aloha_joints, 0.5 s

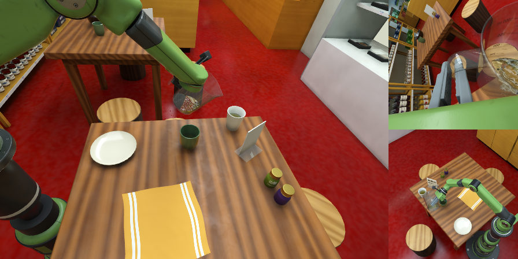R joints -12 58 78 -80 -78 -71, 477 317 243, -6 90 -43, 80 -22 -56, 9. Camera 409 -307 593, 16 68 -71, 99 -15 8
[-0.211, 1.017, 1.360, -1.405, -1.367, -1.236, 0.09]

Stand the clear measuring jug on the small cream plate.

[-0.162, 0.917, 1.571, -1.582, -1.512, -1.538, 0.00]
